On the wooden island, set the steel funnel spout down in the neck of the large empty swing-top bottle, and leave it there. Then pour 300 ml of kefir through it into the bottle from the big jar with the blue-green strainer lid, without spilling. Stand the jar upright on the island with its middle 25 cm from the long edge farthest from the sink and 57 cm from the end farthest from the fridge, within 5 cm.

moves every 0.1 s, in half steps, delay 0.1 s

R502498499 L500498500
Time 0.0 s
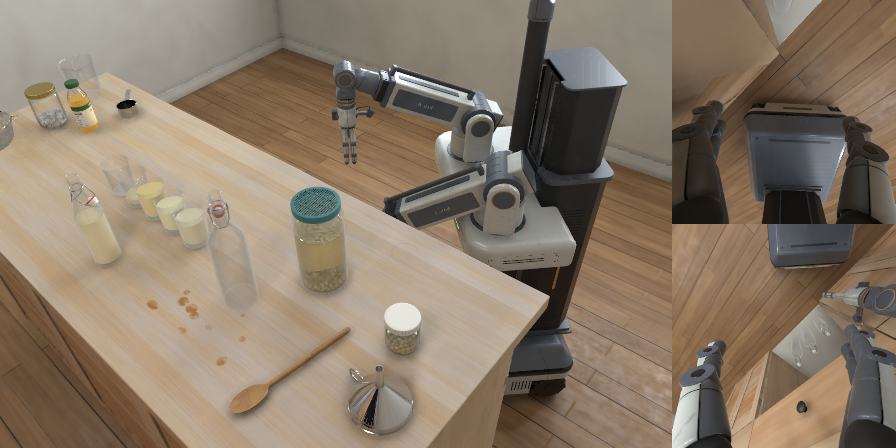C541 R492755631501600500505500400126t500425646i512574647m488574647e515703631 L498851570501600500495500600126t500575645i512426647m488426647e519778565

L504496505500504500500
L508494514500510500500
R501498502 L513492523499516498500
L515492531499522498500
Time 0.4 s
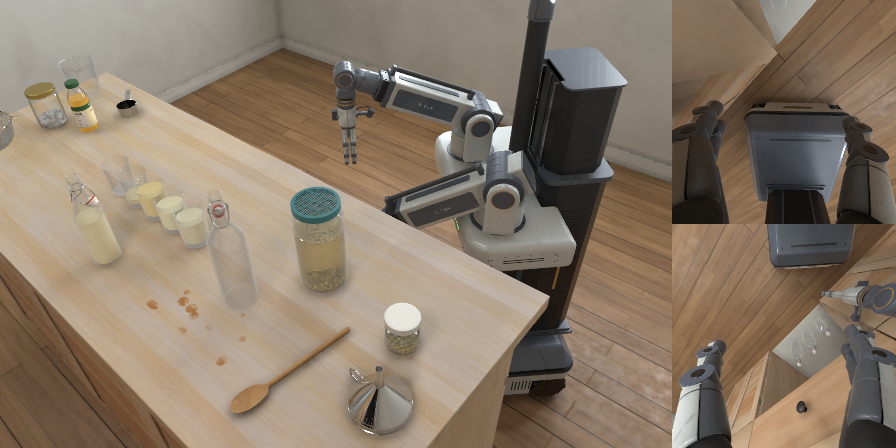C541 R492755631501600500505500400126t500425646i512574647m488574647e515703631 L500851572501600500501500600126t500575645i512426647m488426647e520777567

L519492536500528497500
L520490538499530496500
L522490536499532496500
L522490534499532496500
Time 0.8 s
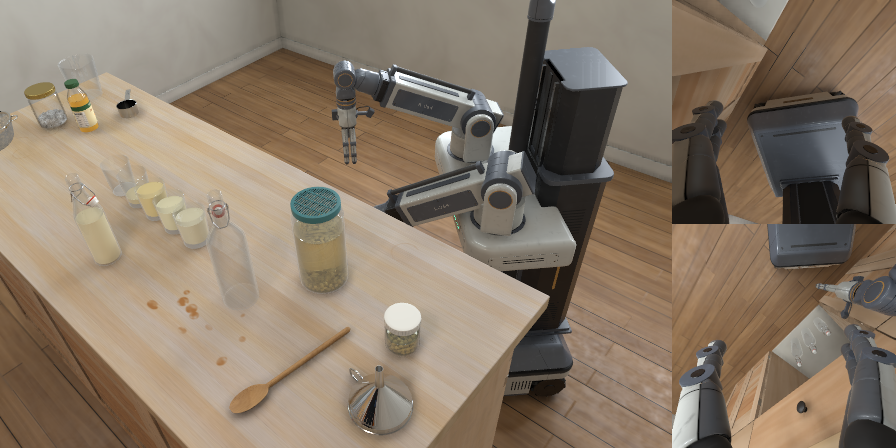C541 R492755631501600500505500400126t500425646i512574647m488574647e515703631 L504849580503600499522501598126t500575645i512426647m488426647e523776574

L521490526499530496500
L517490517499528496500
L513492510502522496500
L509492505500516497500
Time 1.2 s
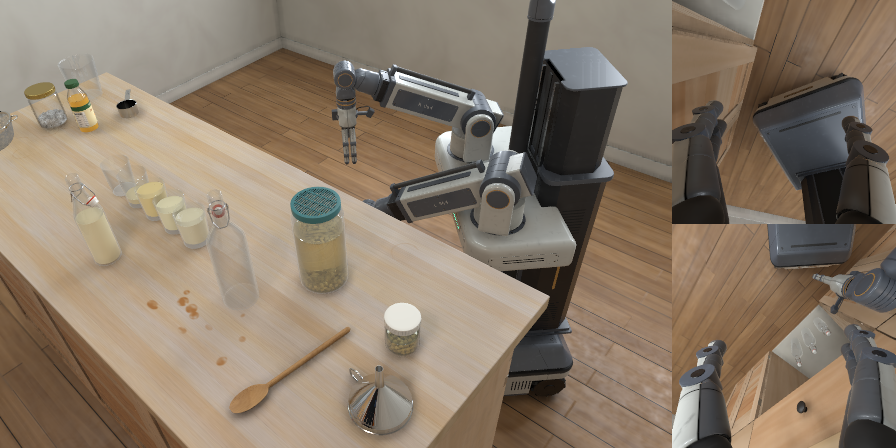C541 R492755631501600500505500400126t500425646i512574647m488574647e515703631 L507848584506600498541500591126t500575645i512426647m488426647e525775577

L507494502500510497500
hold
hold
hold
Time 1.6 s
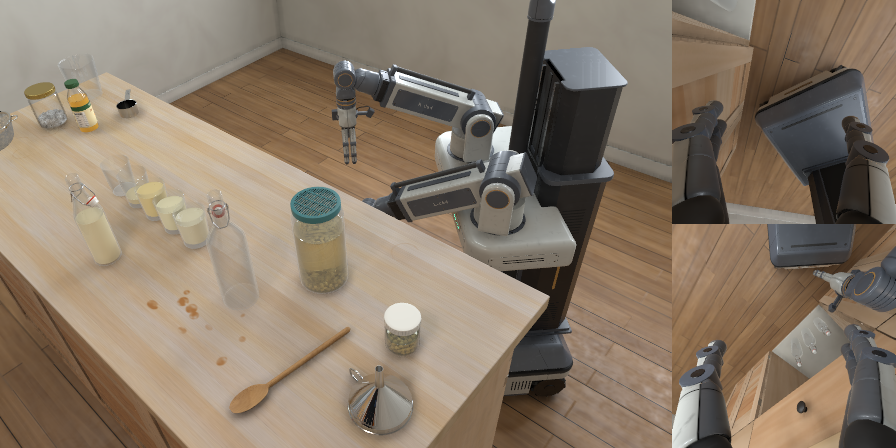C541 R492755631501600500505500400126t500425646i512574647m488574647e515703631 L508847584507600497545499589126t500575645i512426647m488426647e525774578

hold
hold
L502496499
hold
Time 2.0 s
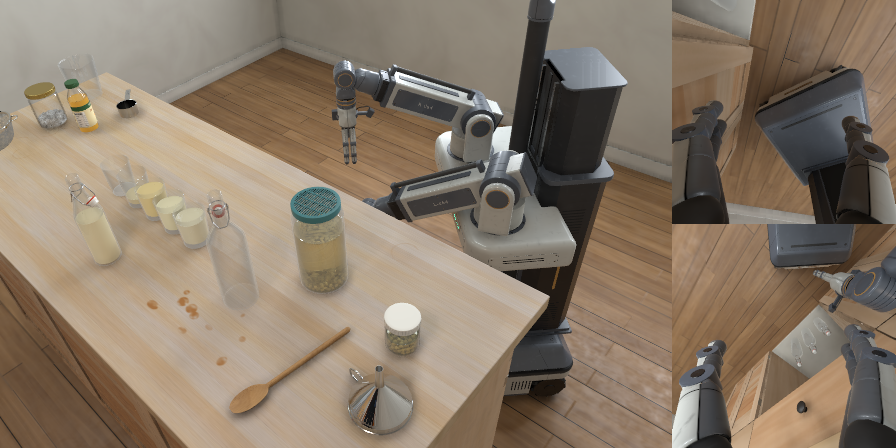C541 R492755631501600500505500400126t500425646i512574647m488574647e515703631 L508847584507600497545499589126t500575645i512426647m488426647e525774577

hold
L500498500
R502494499 L500494500
R502484499e500486500 L500484500e501486502
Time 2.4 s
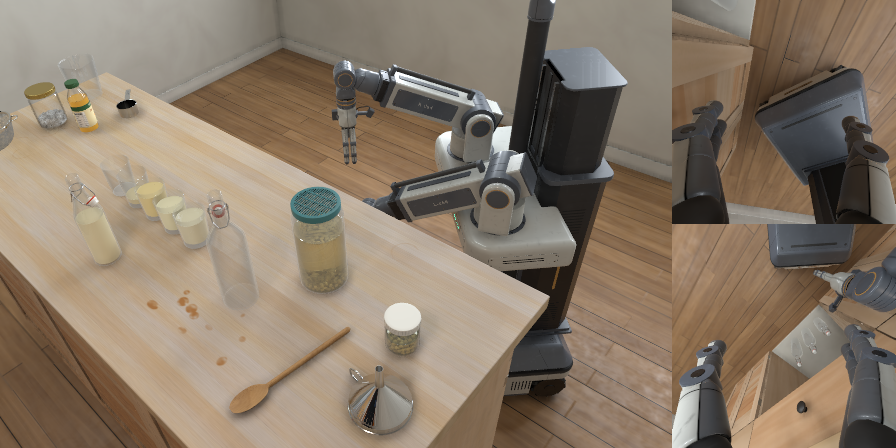C541 R492755631501600500505500400126t500425646i512574647m488574647e515703631 L508847584507600497545499589126t500575645i512426647m488426647e525774577

R500472500e500474500 L500472500e501474502
R500460500e500462500 L500460500e501462502
R502450499e500454500 L500450500e503454500
R502438499e500442500 L500438500e503442500
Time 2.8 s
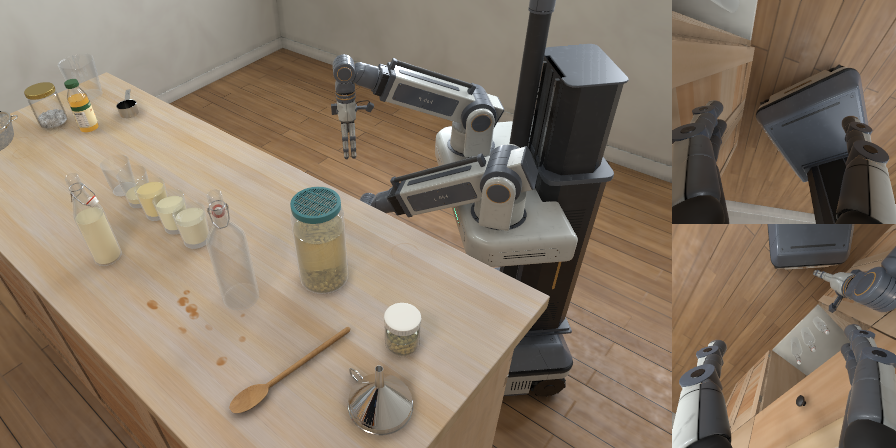C541 R492748631501600500505500400126t500425646i512574647m488574647e515696631 L508839584507600497545499589126t500575645i512426647m488426647e525767577

R502442499e500446500 L502442499e503446500
R501450502e500452500 L502450499e503452500
R501454502e500456500 L500454500e501456502
R500450500e500452500 L500452500e501454502
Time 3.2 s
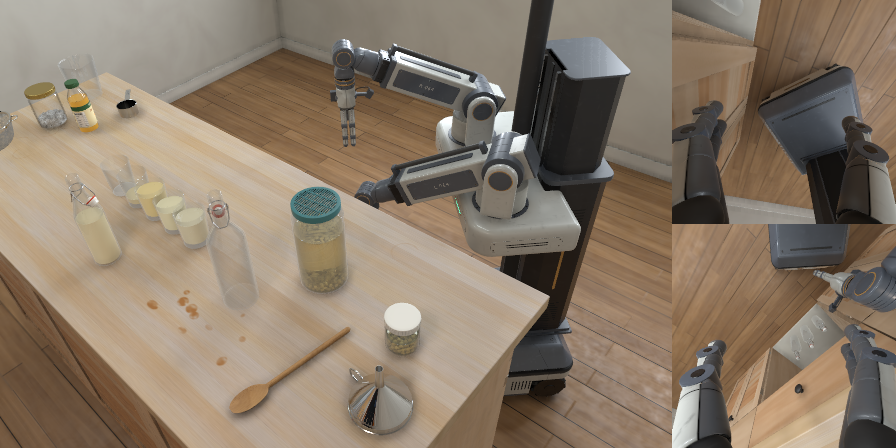C541 R492737631501600500505500400126t500425646i512574647m488574647e515685631 L508828584507600497545499589126t500575645i512426647m488426647e525756577

R502450499e500454500 L501452502e501454502
R502456499e500458500 L503456500e503458500
R502456499e500458500 L502456499e503458500
R500452500e500454500 L500452500e500452500
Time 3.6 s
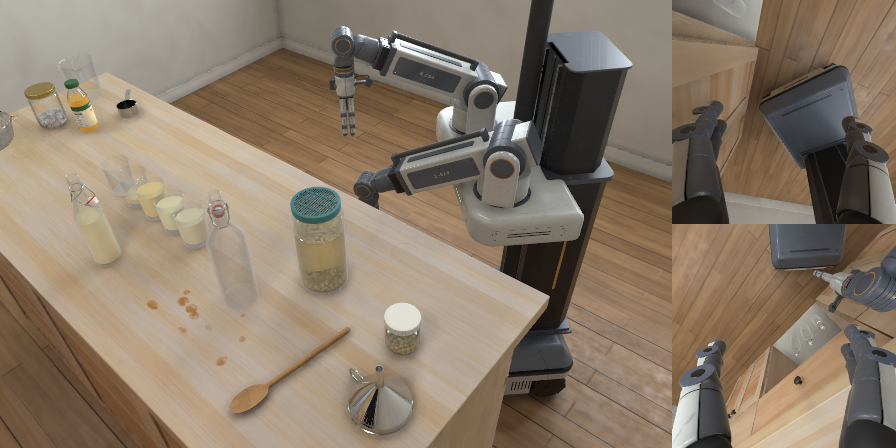C541 R492728631501600500505500400126t500425646i512574647m488574647e515676631 L508819584507600497545499589126t500575645i512426647m488426647e525747577

R500450500e500452500 L500450500e500452500
R501452502e500454500 L500452500e501454502
R503456500e502458499 L502456499e500456500
R502464499e503464500 L500464500e500464500
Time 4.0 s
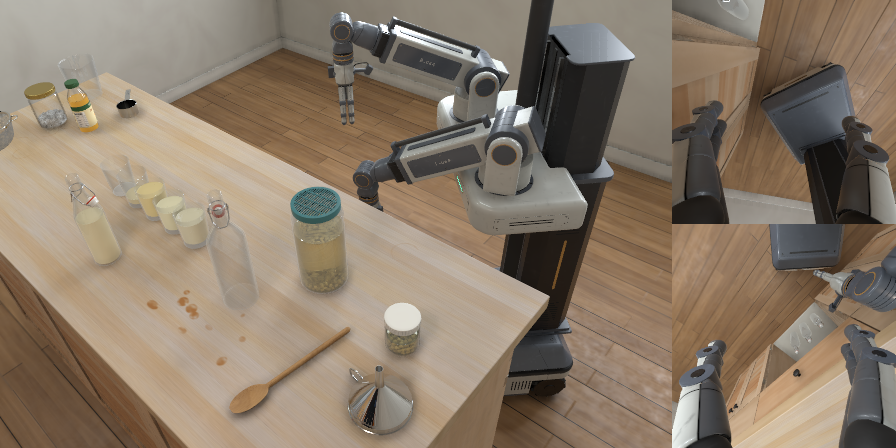C541 R492718631501600500505500400126t500425646i512574647m488574647e515666631 L508810584507600497545499589126t500575645i512426647m488426647e525737577

R502476499 L500476500
hold
hold
hold
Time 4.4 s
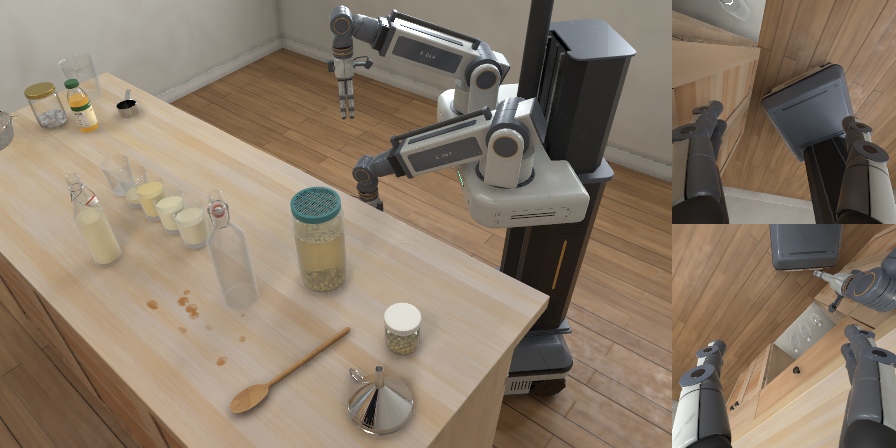C541 R492715631501600500505500400126t500425646i512574647m488574647e515664631 L508807584507600497545499589126t500575645i512426647m488426647e525735577

hold
L498474504502502499500
L493448511505502496500
L488422517508504491500
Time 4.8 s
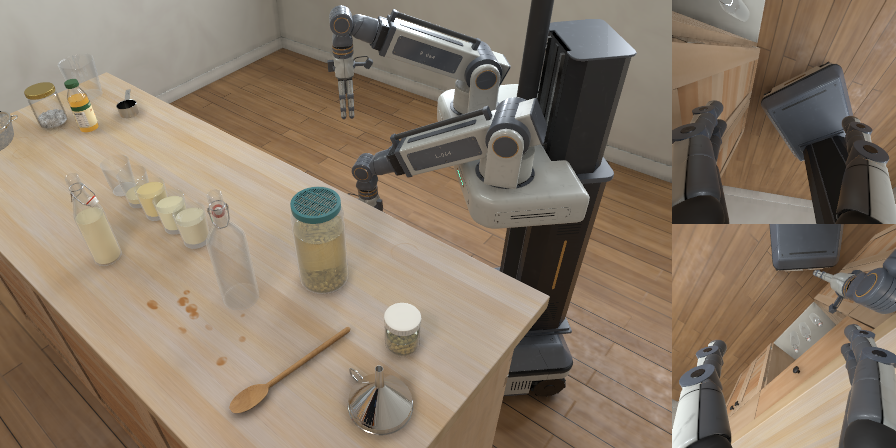C541 R492715631501600500505500400126t500425646i512574647m488574647e515663631 L508802585508600499546498589126t500575645i512426647m488426647e524731578

L485404520510504490500
L484384521511506488500
L484370521511508491500
L484362518512508493500
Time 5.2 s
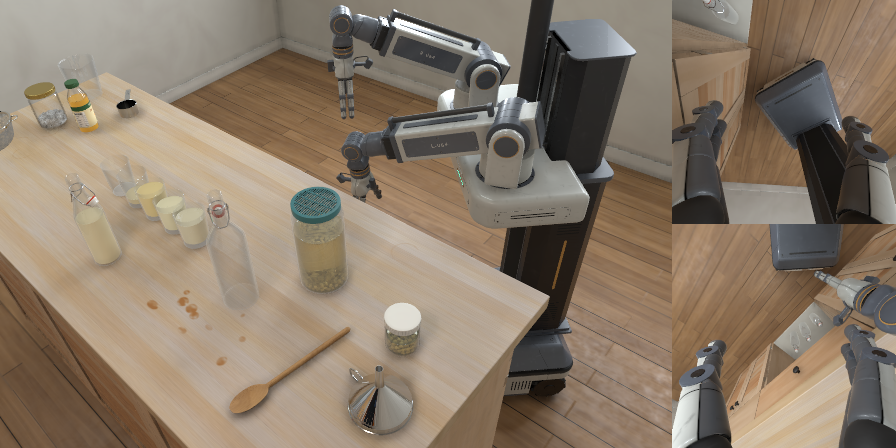C541 R492715631501600500505500400126t500425646i512574647m488574647e515663631 L504780590515599505549488586126t500575645i512426647m488426647e518714578

L486360514512506496500
L484358505510506500500
L482360497509506505500
L478362482509506511500
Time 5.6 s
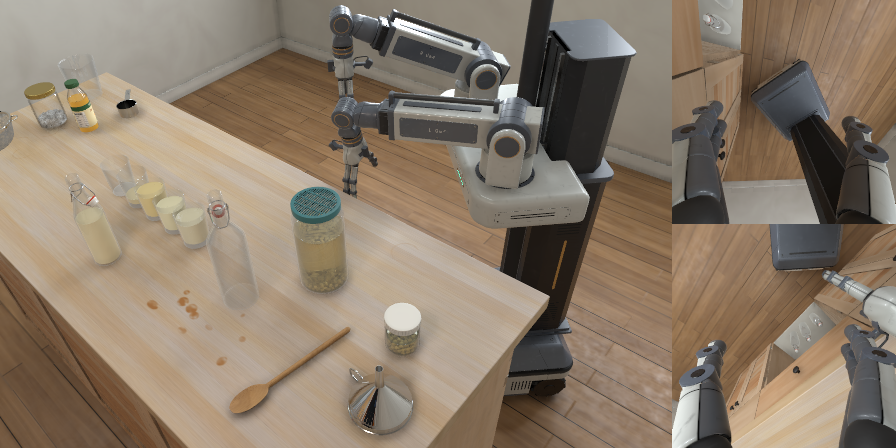C541 R492715631501600500505500400126t500425646i512574647m488574647e515663631 L501751591515598512553482583126t500575645i512426647m488426647e516692576

L472366469507504515500
L467372452505502519500
L464378439506500523500
L462386425504498527500
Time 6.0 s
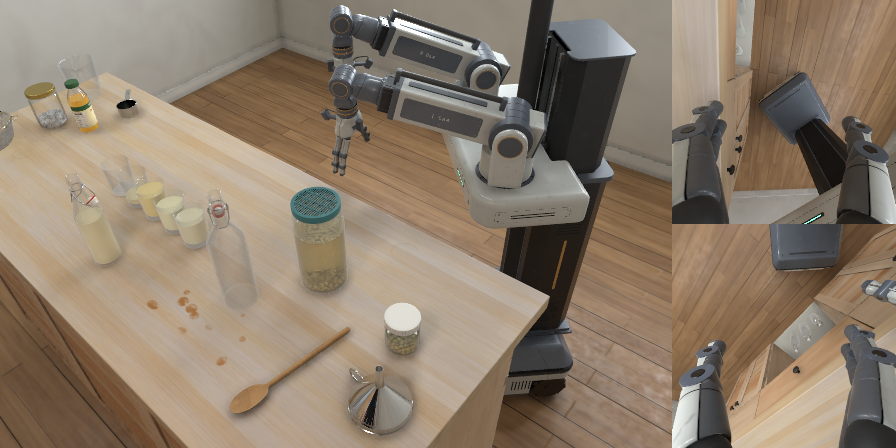C541 R492715631501600500505500400126t500425646i512574647m488574647e515663631 L494725583502599517557485581126t500575645i512426647m488426647e516672567

L462392415503496529500
L467400406503494529500
L474406398503492529500
L482412389501490527500
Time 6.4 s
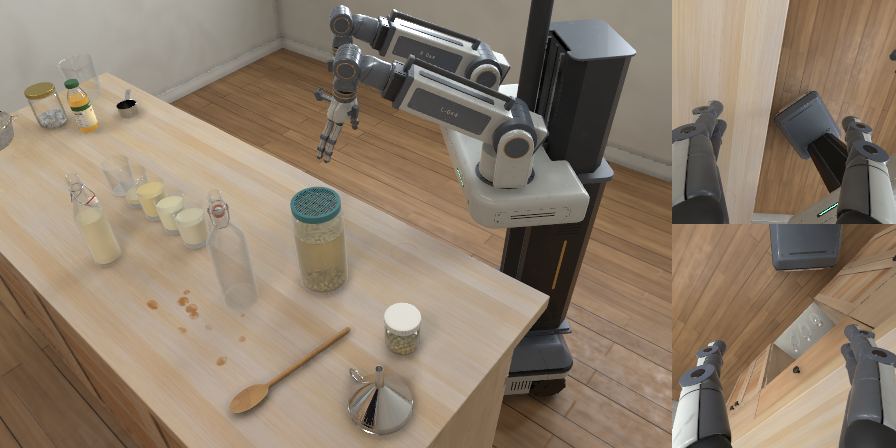C541 R492715631501600500505500400126t500425646i512574647m488574647e515663631 L487705564481596519556494583126t500575645i512426647m488426647e520657552

L489416385501490527500
L499422380500490526500
L507426378500490526500
L515434375500490523500
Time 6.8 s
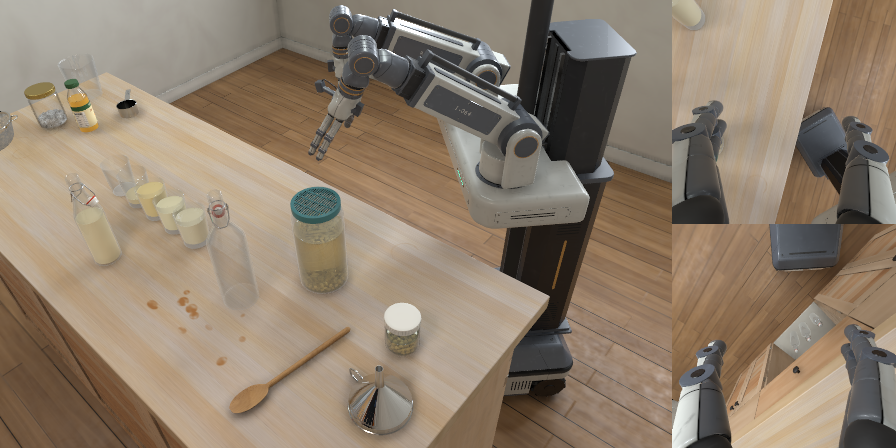C541 R492715631501600500505500400126t500425646i512574647m488574647e515663631 L485689540463591519550503586126t500575645i512426647m488426647e528647534

L522440374502490522500
L525450372502490522500
L528458369502490522500
L530472365501490520500
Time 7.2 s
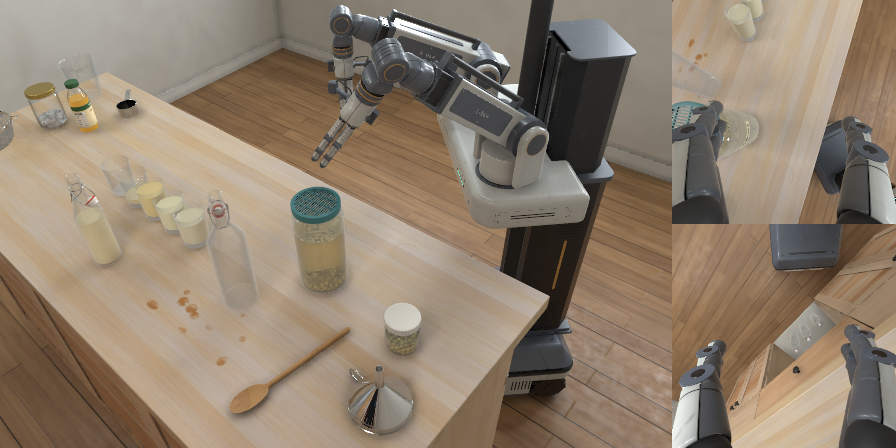C541 R492715631501600500505500400126t500425646i512574647m488574647e515663631 L489678514448583518544508590126t500575645i512426647m488426647e537642513

L530482365502490519500
L529494364503488516500
L529502364503488516500
L532512364505490516500
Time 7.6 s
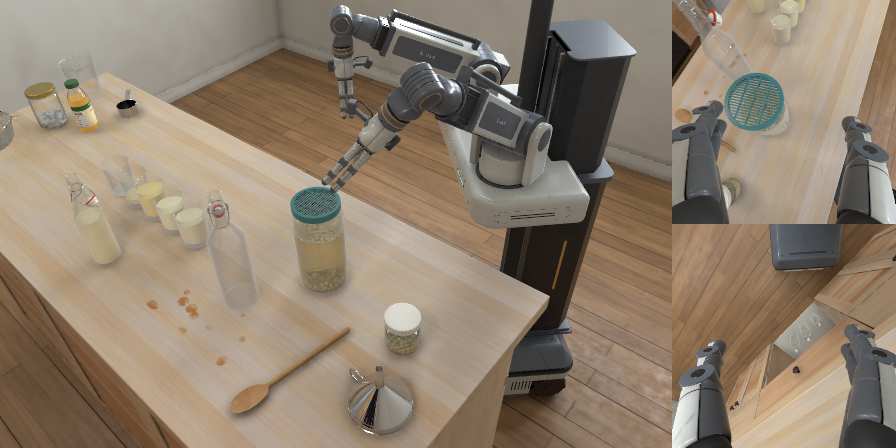C541 R492715631501600500505500400126t500425646i512574647m488574647e515663631 L494676486437576516536511593126t500575645i512426647m488426647e546644492

L533520366505490516500
L533528366505488516500
L532532368505488516500
L534536370505488516500
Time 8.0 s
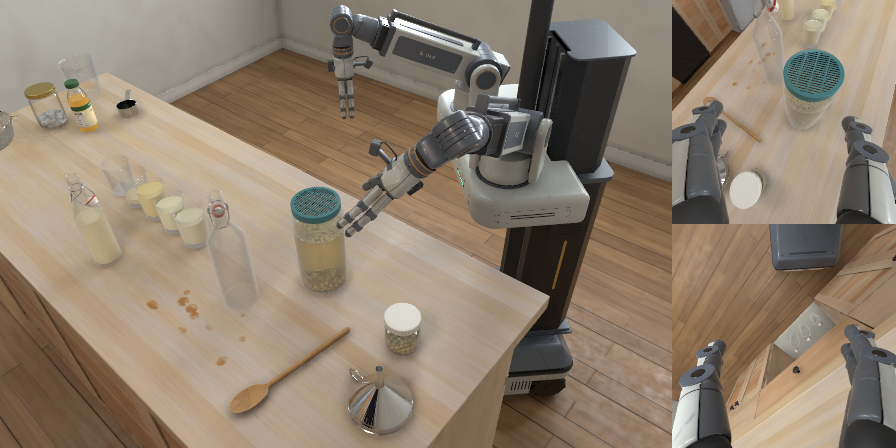C541 R492715631501600500505500400126t500425646i512574647m488574647e515663631 L500681458427567515528509596126t500575645i512426647m488426647e555651469

L535538371504488517500
L536542373504488517500
L535546374504488517500
L534552377505490519500
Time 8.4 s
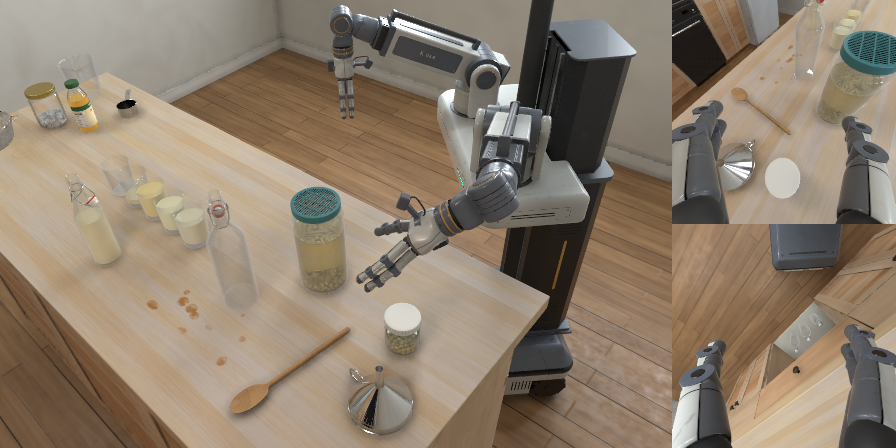C541 R492715631501600500505500400126t500425646i512574647m488574647e515663631 L506690431418557511519509598126t500575645i512426647m488426647e563663447

L534558380505490519500
L534568386505490519500
L531582395502490519500
L531596411502492519500
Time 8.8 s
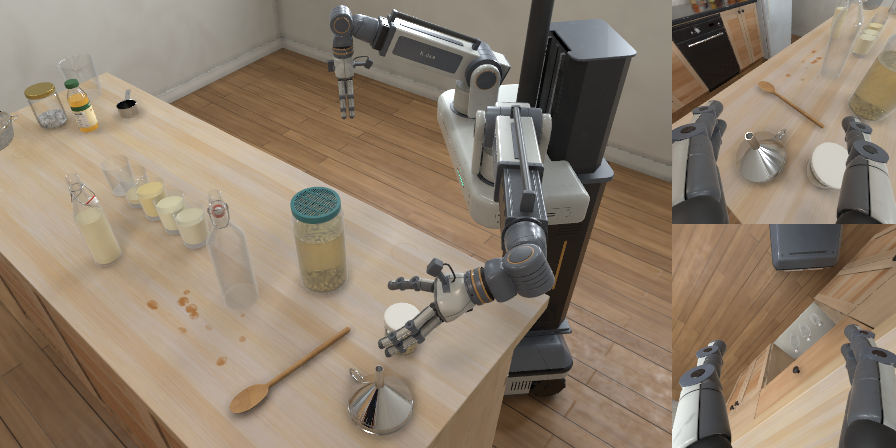C541 R492715630501600500505500400126t500425646i512574647m488574647e515663631 L513704407411544508512507599126t500575645i512426647m488426647e572680426

L530606429501492517500
L526606453500492516500
L523596474499492514500
L515576490499496508500
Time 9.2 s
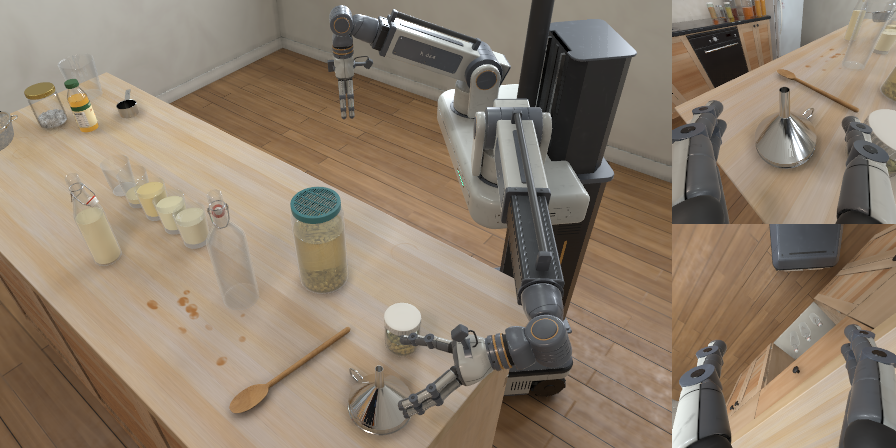C541 R492715630501600500505500400126t500425646i512574647m488574647e515663631 L518725395406533504507507600126t500575645i512426647m488426647e578703418

L512554496499496506500
L507528499
hold
hold
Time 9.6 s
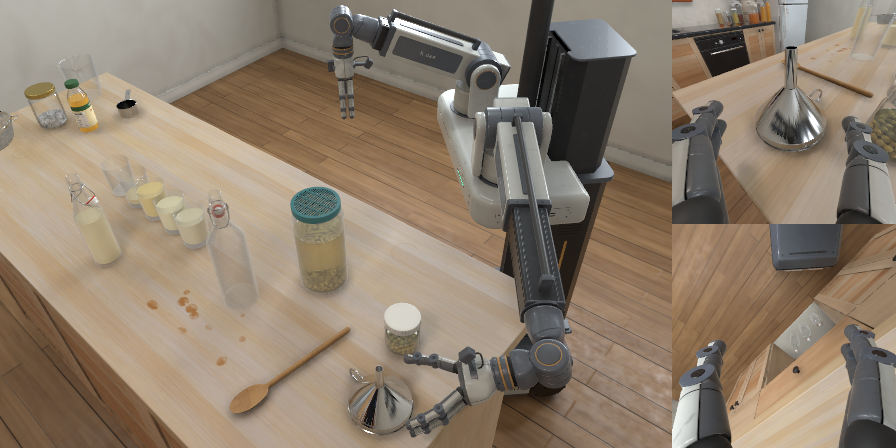C541 R492715630501600500505500400126t500425646i512574647m488574647e515663631 L519733394405530502505508600126t500575645i512426647m488426647e580711418

hold
hold
hold
L500496503
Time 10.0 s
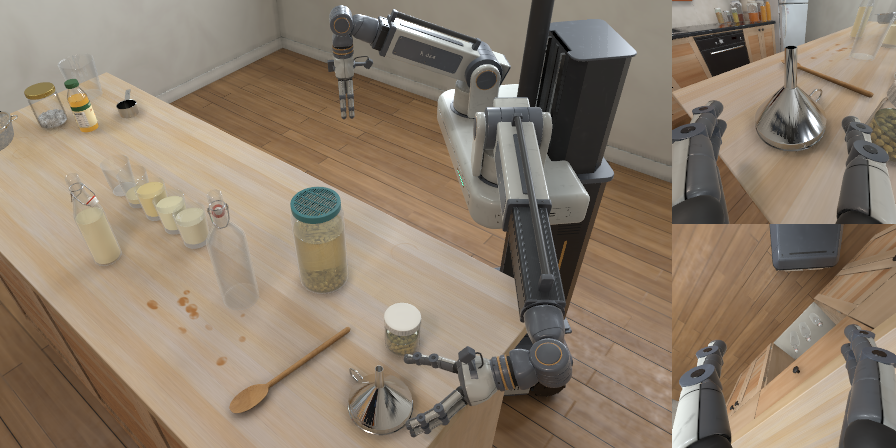C541 R492715630501600500505500400126t500425646i512574647m488574647e515663631 L519733395405531502505508600126t500575645i512426647m488426647e580711418

hold
L500496503
hold
hold
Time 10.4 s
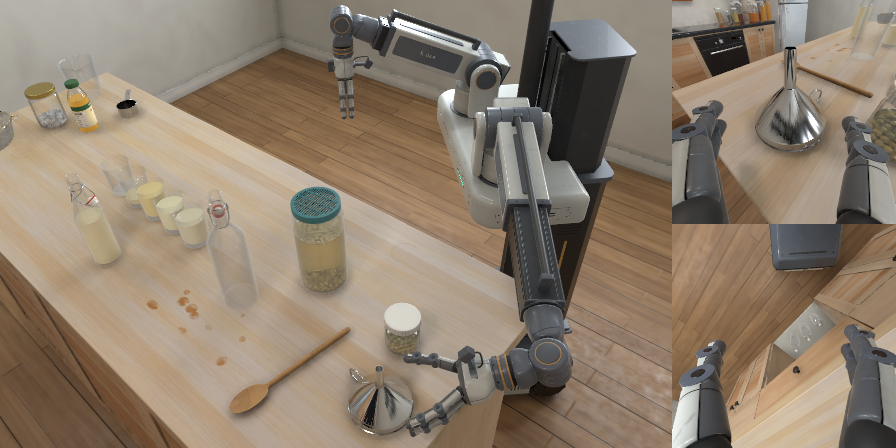C541 R492715630501600500505500400126t500425646i512574647m488574647e515663631 L519733395405531502505508600126t500575645i512426647m488426647e580711418

L481504505
L459512510
L442522514
L437526515
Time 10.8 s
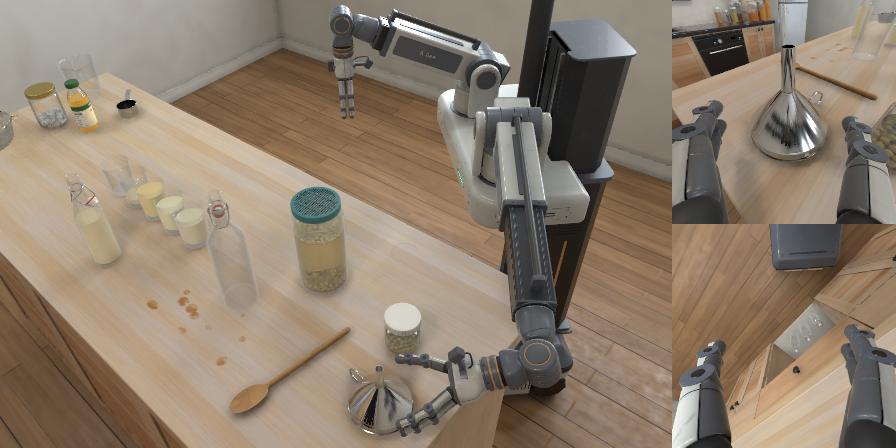C541 R492715630501600500505500400126t500425646i512574647m488574647e515663631 L512736396405531502505508600126t500575645i512426647m488426647e574713419

L450532512
L469532507
L490522503
hold
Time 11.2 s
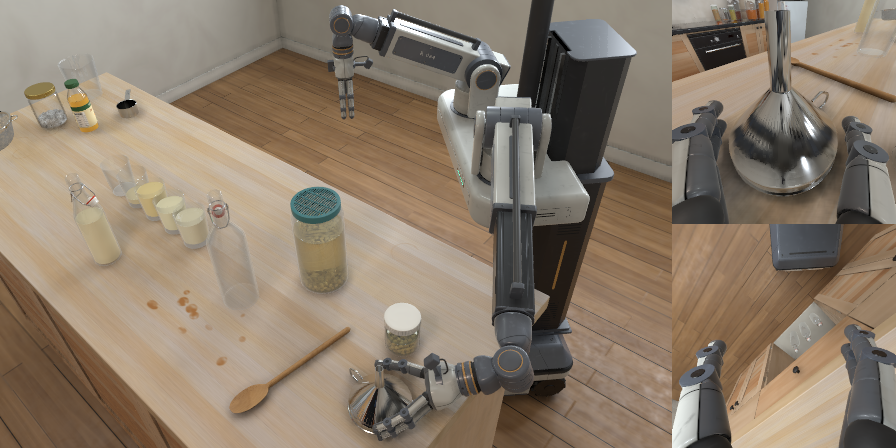C541 R492715630501600500505500400126t500425646i512574647m488574647e515663631 L505742398405531502505508600126t500575645i512426647m488426647e568719421

hold
hold
L501500502
L501504502
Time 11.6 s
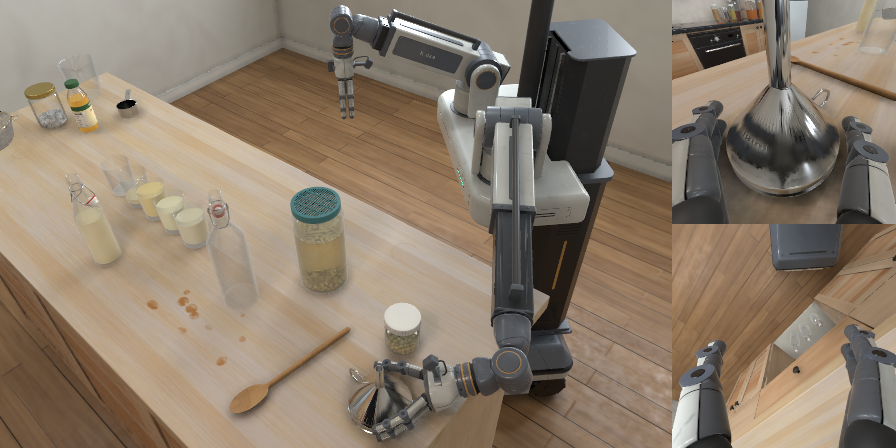C541 R492715631501600500505500400126t500425646i512574647m488574647e515663631 L505742398405531502505508600126t500575645i512426647m488426647e568719421

L501508502
L501508502
L501510502
L501510502
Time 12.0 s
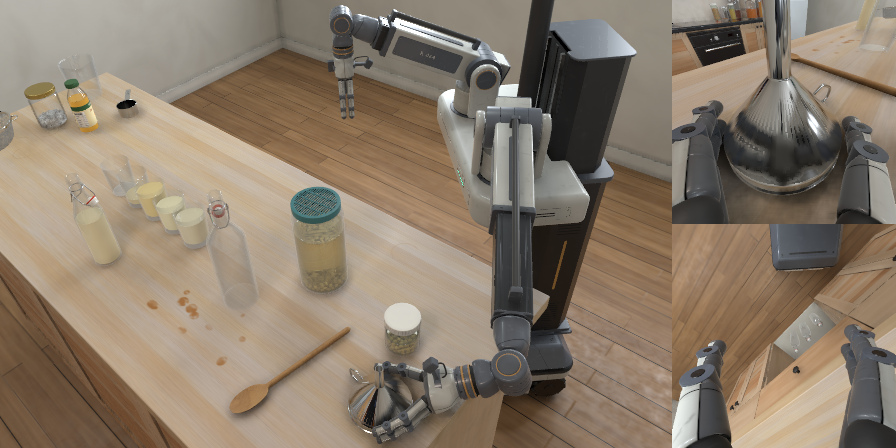C541 R492715630501600500505500400126t500425646i512574647m488574647e515663631 L505744398405531502504508600126t500575645i512426647m488426647e568721421

L501496502
hold
hold
hold
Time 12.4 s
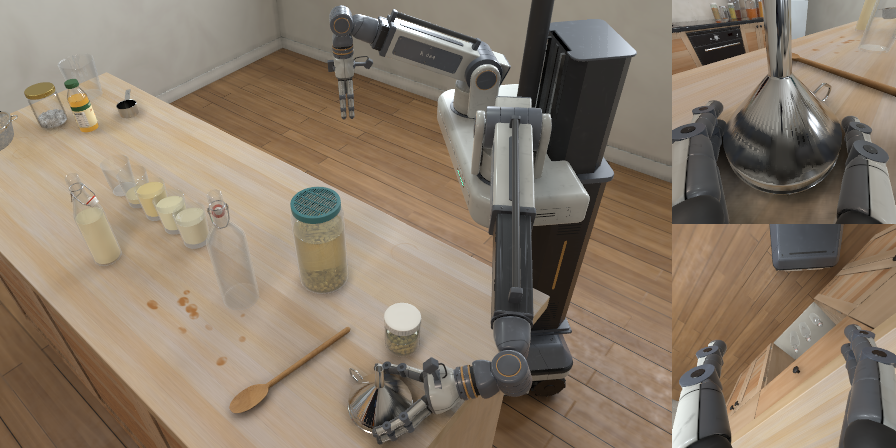C541 R492715630501600500505500400126t500425646i512574647m488574647e515663631 L505744398405531502504507600126t500575646i512426647m488426646e568721421

hold
hold
Lt500499500i500502500m500502500
Lt500495500i500505500m500505500
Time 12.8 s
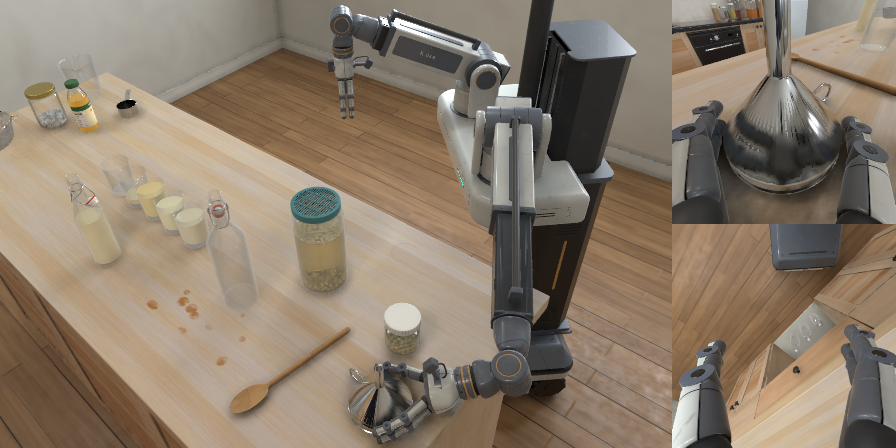C541 R492715630501600500505500400126t500425646i512574647m488574647e515663631 L505744398405531502504507600126t500575646i512427647m488426647e568721421

Li500505500m500505500
Lt500495500i500505500m500505500
Lt500496500i500504500m500505500
Lt500496500i500504500m500505500
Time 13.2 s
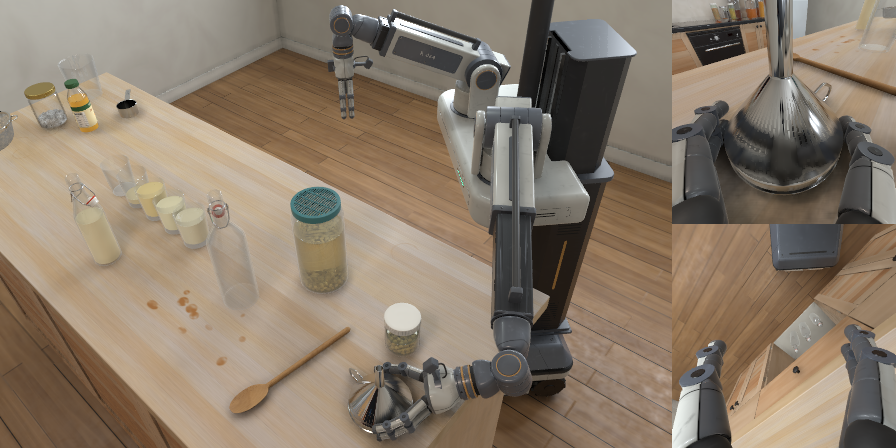C541 R492715630501600500505500400126t500425646i512574647m488574647e515663631 L505744398405531502505508600119t500569646i512433647m488432647e568721421

Lt500502500i500504500m500499500
Li500504499
Li500504499
Li500504500
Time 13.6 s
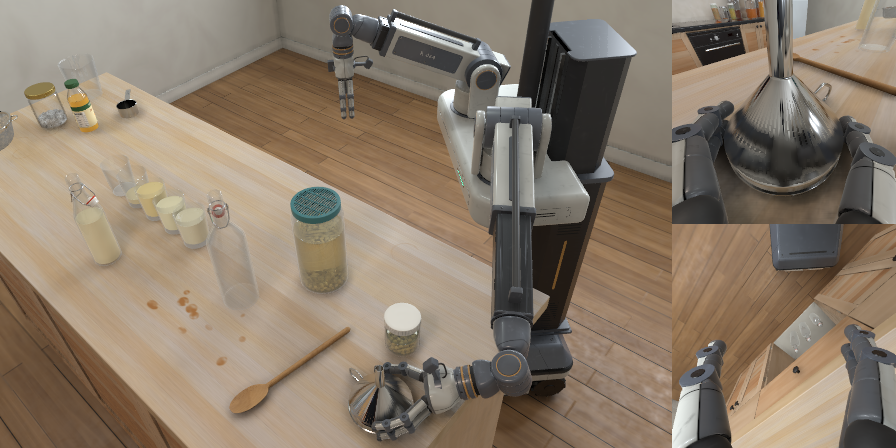C541 R492715630501600500505500400126t500425646i512574647m488574647e515663631 L505744398405531502505508600119t500571645i512439646m488431646e568721421

Li500506500m500501500
Li500506500
Lt500497500i500501500
Lt500492502i500503501m500504502
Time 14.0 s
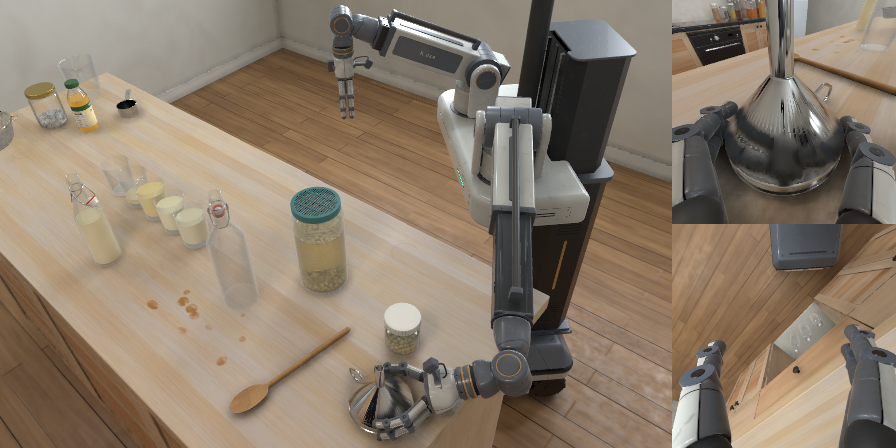C541 R492715630501600500505500400126t500425646i512574647m488574647e515663631 L505744398405531502504508600117t500571645i512442646m488432646e568721421

Lt500487503i500507502m500508503
Lt500487503i500510502m500510503
Lt500489502i500510501
Lt500489502i500511501m500511502
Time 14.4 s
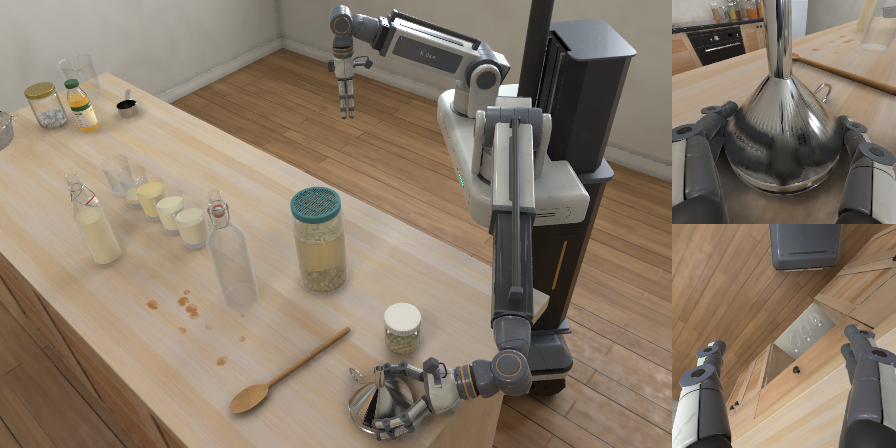C541 R492715631501600500505500400126t500425646i512574647m488574647e515663631 L505744398405531502504508600113t500567646i512442647m488432647e568721421

hold
hold
L496476501496500498500
L487454500490498498500
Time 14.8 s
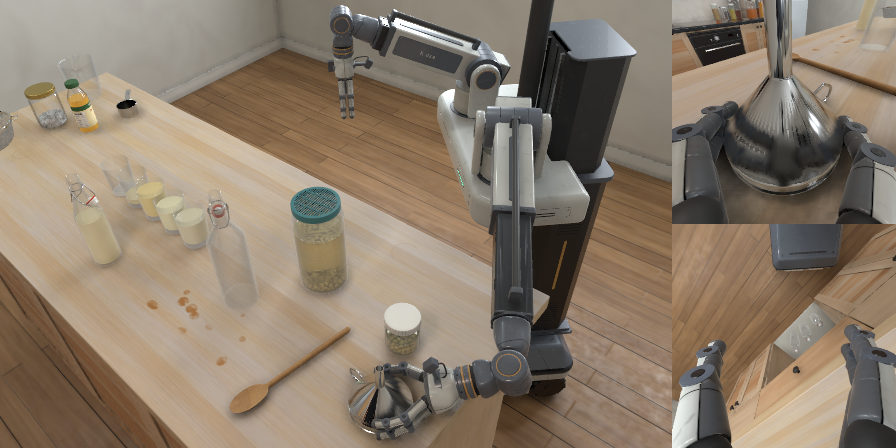C541 R492715630501600500505500400126t500425646i512574647m488574647e515663631 L505743398405531502504509600112t500567646i512443647m488433647e568719421

L474432500479496494500
L464424503470494488500
L458420508462492485500
L454422514459492484500
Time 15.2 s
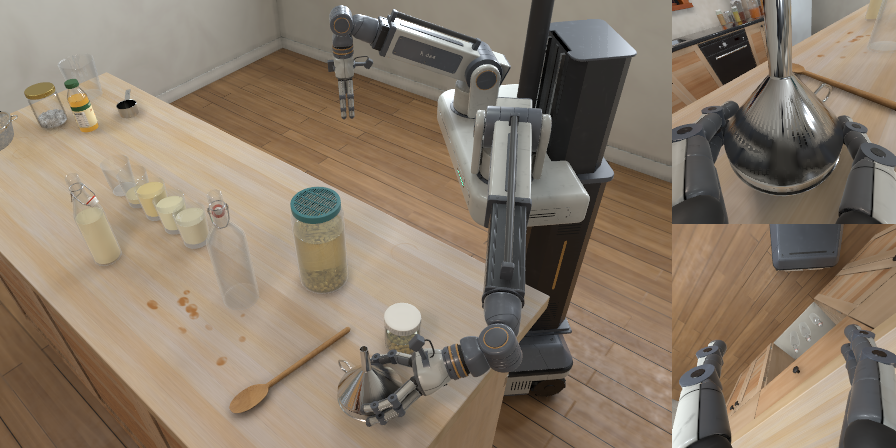C541 R492715630501600500505500400126t500425646i512574647m488574647e515663631 L498729398408537491502527596112t500567646i512443647m488433647e561705427

L455422521456492484500
L457422527456490484500
L461424534456492484500
L463424537456492484500
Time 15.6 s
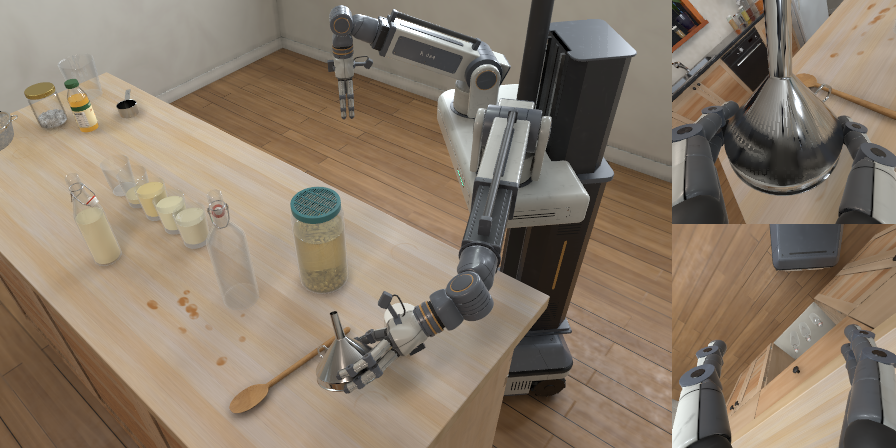C541 R492715630501600500505500400126t500425646i512574647m488574647e515663631 L489714402413542474502555583112t500567646i512443647m488433647e551690442

L466426540458494483500
L466426543458496480500
L467428545460496479500
L467428545460496479500
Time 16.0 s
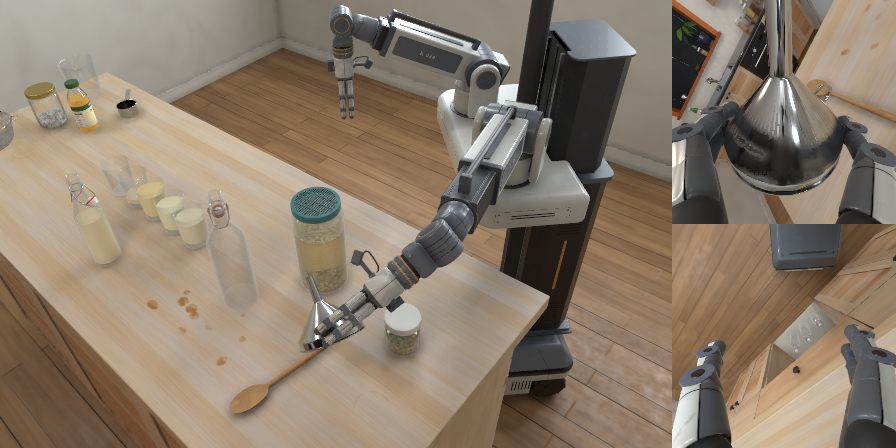C541 R492715631501600500505500400126t500425646i512574647m488574647e515663631 L482700410421544458508577564112t500567646i512443647m488433647e543677458

L467430545460498476500
L467430542461500475500
L466432540463498473500
L466434540463498473500
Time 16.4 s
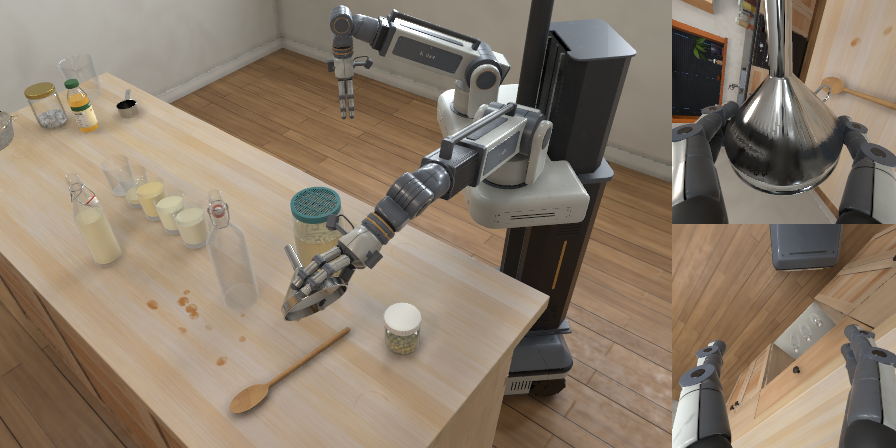C541 R492715631501600500505500400126t500425646i512574647m488574647e515663631 L475687418429544445523589541112t500567646i512443647m488433647e533667471

L466436540463498470500
L466438538463498470500
L465440539465496469500
L463440540465496469500
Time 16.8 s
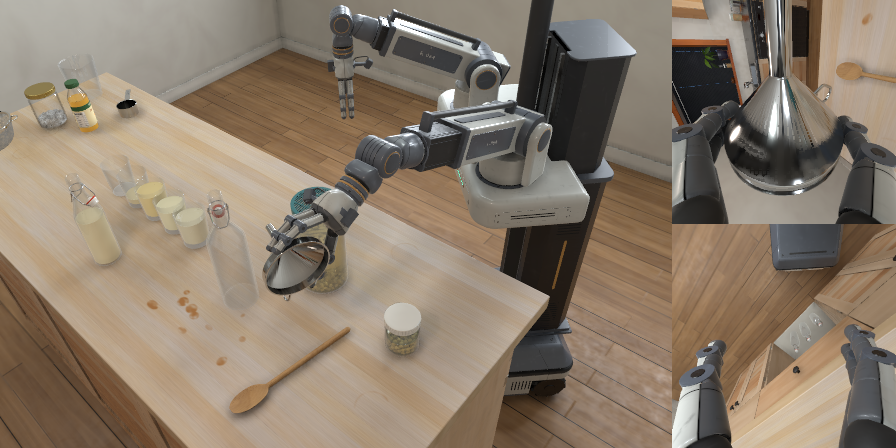C541 R492715631501600500505500400126t500425646i512574647m488574647e515663631 L468675426439542432541589518112t500567646i512443647m488433647e523658483

L464440542466494468500
L464444542466494468500
L463446543468492470500
L463448543468492470500
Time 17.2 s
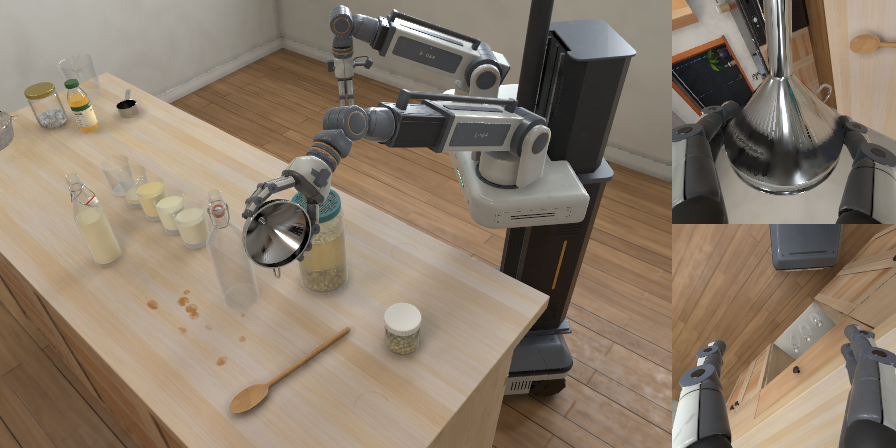C541 R492715631501600500505500400126t500425646i512574647m488574647e515663631 L461663434451536421560580500112t500567646i512443647m488433647e510651495

L464446545468492467500
L465446546466490468500
L464448547468488470500
L462452549468488470500
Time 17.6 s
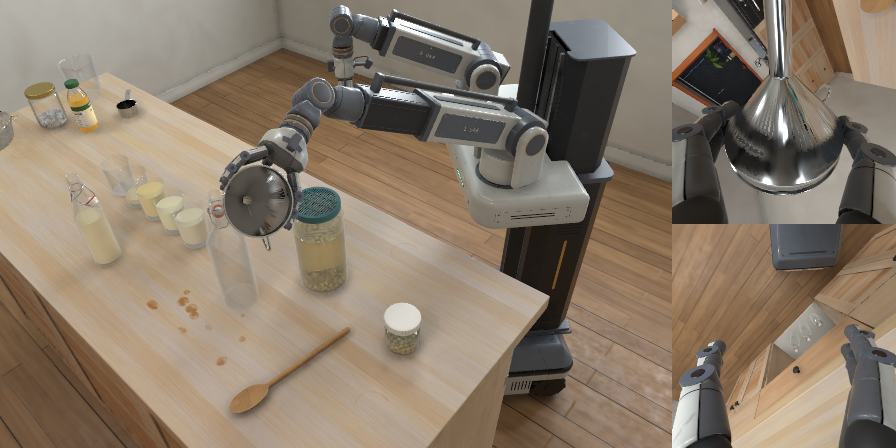C541 R492715631501600500505500400126t500425646i512574647m488574647e515663631 L454653443464527411577563488112t500567646i512443647m488433647e496647507

L461454547466488468500
L461458547465488469500
L461462547466488471500
L461466547466488471500
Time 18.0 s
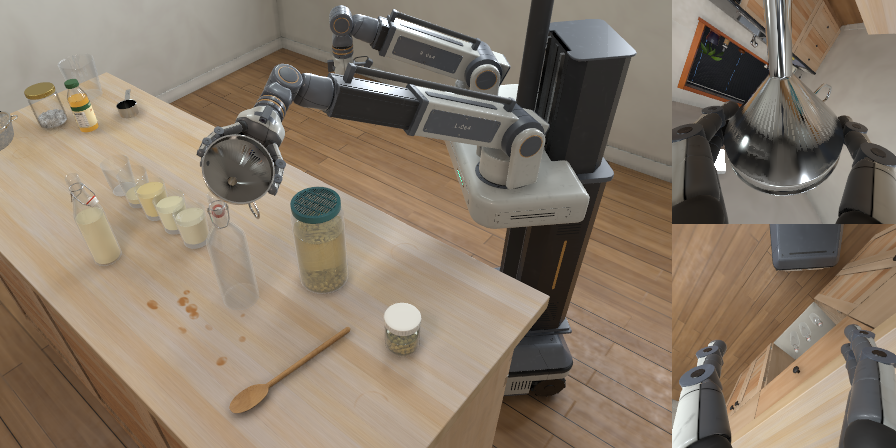C541 R492715631501600500505500400126t500425646i512574647m488574647e515663631 L446644453476511404590541482112t500567646i512443647m488433647e482647518

L459470548466488471500
L459476548468488470500
L458480550468488470500
L456486548466488471500
